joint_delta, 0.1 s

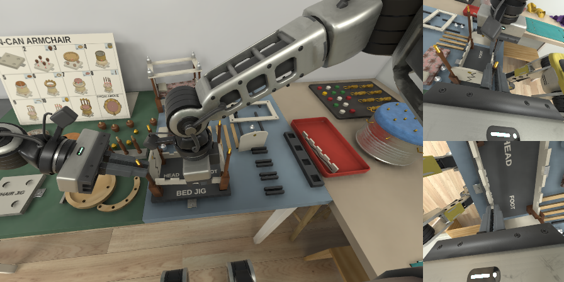R joints 106 10 -115 112 -82 69 8, 324 -10 73, 0 -8 -100, 100 -1 0, 4. L joints 83 76 -103 126 -39 38 -78, 325 116 139, -1 -89 -46, -100 1 0, 8. Torso joints 374. Base. Head -6 49. Camera 118 -9 444, 66 -7 -75, -11 -99 0

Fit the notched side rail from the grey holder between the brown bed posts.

R497499497499496498501496 L505501498500491503509492 B500500500
